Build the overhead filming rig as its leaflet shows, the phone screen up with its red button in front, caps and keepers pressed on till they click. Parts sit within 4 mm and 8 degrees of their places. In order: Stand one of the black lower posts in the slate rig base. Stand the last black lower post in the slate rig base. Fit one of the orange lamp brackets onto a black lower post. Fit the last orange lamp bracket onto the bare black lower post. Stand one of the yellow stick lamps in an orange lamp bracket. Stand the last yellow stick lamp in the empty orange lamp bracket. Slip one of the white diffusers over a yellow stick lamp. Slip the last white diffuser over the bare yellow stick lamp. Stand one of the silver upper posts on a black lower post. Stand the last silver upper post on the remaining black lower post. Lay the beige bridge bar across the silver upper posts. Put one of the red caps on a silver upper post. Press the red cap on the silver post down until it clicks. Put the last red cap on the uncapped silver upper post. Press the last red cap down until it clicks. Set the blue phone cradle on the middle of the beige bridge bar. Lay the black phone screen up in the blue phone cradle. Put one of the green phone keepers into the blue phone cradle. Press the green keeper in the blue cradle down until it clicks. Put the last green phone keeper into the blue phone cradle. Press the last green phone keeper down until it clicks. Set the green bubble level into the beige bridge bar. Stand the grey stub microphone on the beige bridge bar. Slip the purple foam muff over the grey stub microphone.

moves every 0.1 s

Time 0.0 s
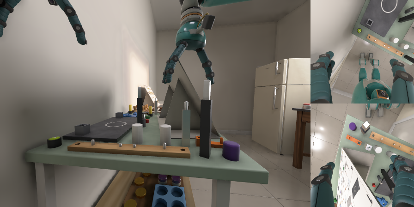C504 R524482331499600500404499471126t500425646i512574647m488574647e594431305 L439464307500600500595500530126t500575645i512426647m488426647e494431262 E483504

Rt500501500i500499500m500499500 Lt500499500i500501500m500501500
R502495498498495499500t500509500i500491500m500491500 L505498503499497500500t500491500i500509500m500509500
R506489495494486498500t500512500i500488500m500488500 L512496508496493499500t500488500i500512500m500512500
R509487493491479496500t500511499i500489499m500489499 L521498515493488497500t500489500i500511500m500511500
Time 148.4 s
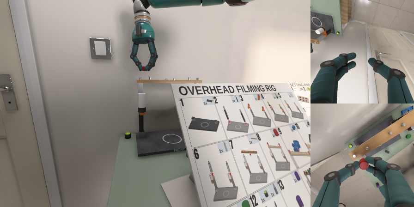C510 R486479367500600506595502470011t500487645i512515646m488515646e553433332 L414429307484590540407500464028t500523645i512478647m488478647e465425244 E454511

R486507512499500500500
R493508507
R498505503
hold
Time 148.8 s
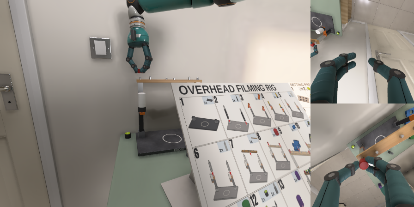C510 R482481370500600505595502470011t500487645i512515646m488515646e547433332 L414429307485590540407500464028t500523645i512478647m488478647e465424244 E454511

hold
hold
R500502500499500499500
R500504500498500498500
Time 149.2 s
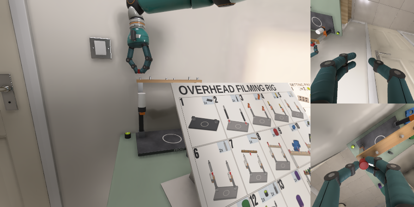C510 R482481370501600504595501470011t500487645i512515646m488515646e547434333 L414429307485590540407500464028t500523645i512478647m488478647e465424244 E454511

R500505500498500498500
R499505500498500498500
R499505500498500498500
R500506500
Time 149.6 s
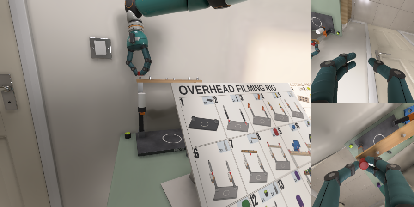C510 R482484370504600501595497470011t500487645i512515646m488515646e544435333 L414429307485590540407500464028t500523645i512478647m488478647e465424245 E454511

R500506500
R500506500
R500506500
R500506501
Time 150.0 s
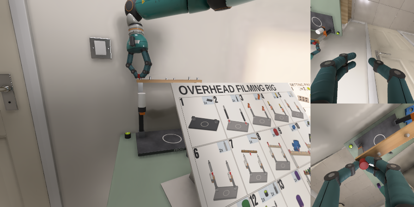C510 R482486370504600502595497470011t500487645i512515646m488515646e544435333 L414429307485590540407500464028t500523645i512478647m488478647e465424244 E454511

R500504501
R500502500
hold
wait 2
Rt500505498i500495498m500495498
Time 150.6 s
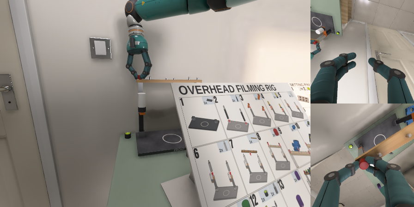C510 R481487370504600502595497470011t500487644i512515646m488515646e544436333 L414429307485590540407500464028t500523645i512478647m488478647e465424245 E454511

R500500500t500499500i500499500m500499500
Rt500499500i500501500m500502500
Rt500498500i500503500m500503500
Rt500497500i500504500m500504500
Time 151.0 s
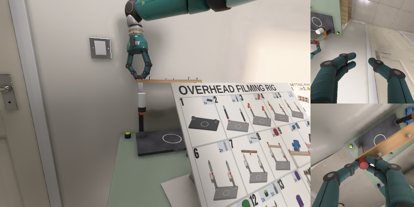C510 R482487370504600502595497470015t500485645i512517646m488517646e544436333 L414429307485590540407500464028t500523645i512478647m488478647e465424245 E454511

R500500500t500492500i500507500m500507500
Rt500490500
Rt500493500i500503500
Rt500497501
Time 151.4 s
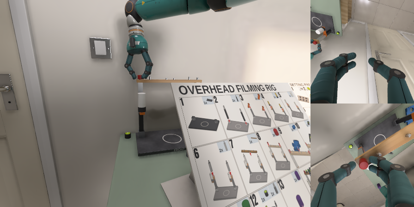C510 R482487370504600502595497470030t500476645i512523646m488523646e544436333 L414429307485590540407500464028t500523645i512478647m488478647e465424245 E454511

Rt500500501
hold
R500499500
Rm500500501
R500499500
R500494500
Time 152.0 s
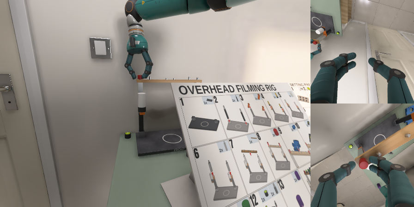C510 R482486370504600502595497470031t500476646i512523646m488524647e544436333 L414429307485590540407500464028t500523645i512478647m488478647e465424244 E454511

R500486500
R505484498
R515489494
R520496493
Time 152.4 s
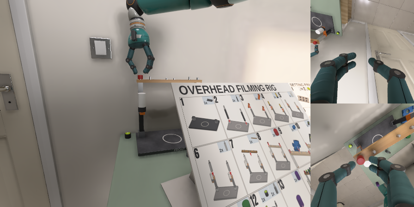C510 R484481369504600502595497470031t500476646i512523646m488524647e547434333 L414429307485590540407500464028t500523645i512478647m488478647e465424245 E454511

R516502495
R508506498499501500500
R503507499
R500506500
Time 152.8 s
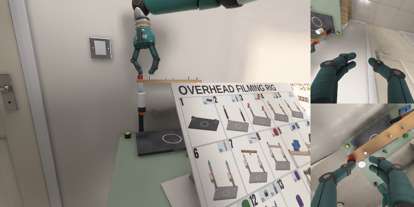C510 R489482368503600501595497469030t500476645i512523646m488524647e552434333 L414429307485590540407500464028t500523645i512478647m488478647e465424245 E454511

R501507500
R501508501
R501510501t500498501
R501511501t500497501
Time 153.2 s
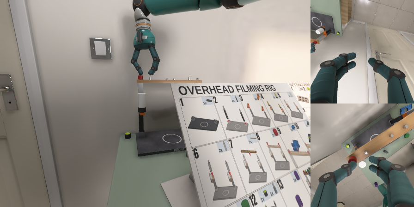C510 R488483368502600502595499469028t500478644i512523646m488524647e553435333 L414429307485590540407500464028t500523645i512478647m488478647e465424245 E454511

Rt500496502
Rt500494502
Rt500494503
Rt500493503
R502502501499500499500t500491503i500502500m500501499
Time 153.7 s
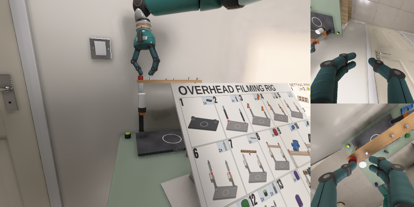C510 R489483368502600502595499469029t500478644i512523646m488524647e553435333 L414429307485590540407500464028t500523645i512478647m488478647e465425245 E454511

R502490500498500502500t500490503
R509483499493501510500m500501500
R522484498487503521500t500499500
R539494497485504527500t500504499
